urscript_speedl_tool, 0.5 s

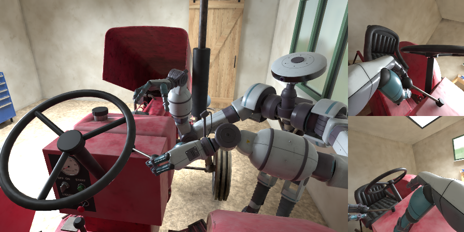R -98 346 940, -10 58 -81, -91 -39 -16, 119, tips 21 -14 152, 30 130 154, 6 130 155. L -59 445 634, -72 53 44, 53 3 84, 22, tips 20 -37 153, 31 -88 156, 5 -72 153. Camera 488, 0 40 92, 100 0 0

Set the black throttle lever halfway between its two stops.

speedl(in_tool([0.000, 0.000, 0.000, 0.00, 0.00, 0.00]), a=5) # right
rq_move(0) # right
set_thumb([0.000, 0.000, 0.000]) # right
set_index([0.000, 0.000, 0.000]) # right
set_middle([0.000, 0.000, 0.000]) # right
speedl(in_tool([0.000, 0.000, 0.001, 0.00, -0.01, 0.00]), a=5) # left
rq_move(166) # left
set_thumb([0.001, 0.024, 0.000]) # left
set_index([-0.001, -0.022, -0.001]) # left
set_middle([0.001, -0.036, 0.002]) # left
